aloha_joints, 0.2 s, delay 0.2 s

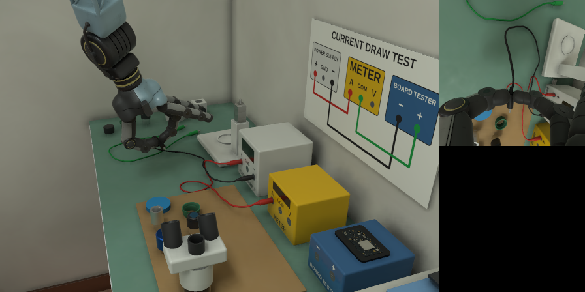R joints 30 40 28 128 68 -17 -63, 657 -57 874, 36 -3 -93, 88 -31 35, 3, tips 0 -15 156, 30 125 156, 0 11 158, -30 126 155. Torso joints 549. Camera 102 -793 1321, 64 62 -45, 69 -72 -1
[0.525, 0.707, 0.497, 2.226, 1.192, -0.295, -1.100, 0.02, 0.000, -0.015, 0.156, 0.030, 0.125, 0.156, 0.000, 0.011, 0.158, -0.030, 0.126, 0.155, 0.549]

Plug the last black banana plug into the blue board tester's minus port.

[0.586, 0.699, 0.404, 2.214, 0.913, -0.278, -1.313, 0.00, 0.000, 0.001, 0.146, 0.030, 0.126, 0.157, 0.000, -0.017, 0.137, -0.030, 0.126, 0.155, 0.548]
